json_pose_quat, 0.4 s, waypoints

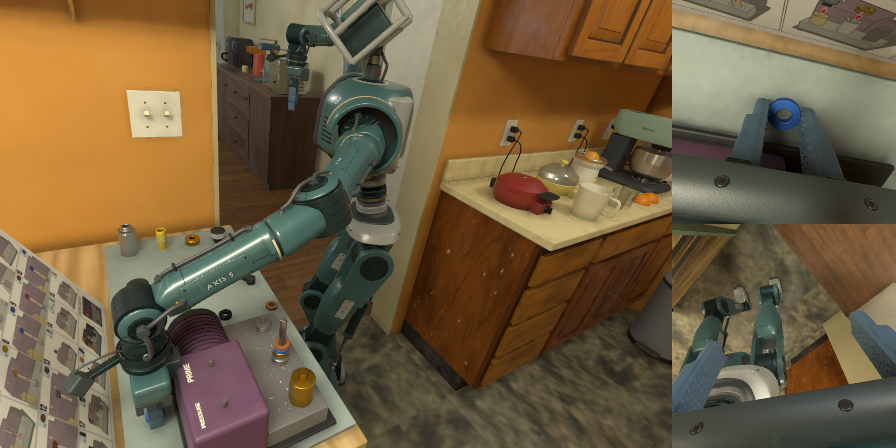R 252 -243 346, 0 0 -100, 0 -100 0, 110. L 368 683 23, 0 0 -100, 50 -87 0, 26. Base. Camera 157 1067 604, -8 -88 -47, -99 1 13
{"right": {"position": [0.252, -0.243, 0.346], "rotation": [0.001, 1.000, 0.001, 0.002], "gripper": 0.110}, "left": {"position": [0.368, 0.683, 0.023], "rotation": [0.001, 0.966, 0.258, 0.000], "gripper": 0.026}, "base": [0.000, 0.000, 0.000]}

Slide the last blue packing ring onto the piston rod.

{"left": {"position": [0.360, 0.679, 0.132], "gripper": 0.022}}
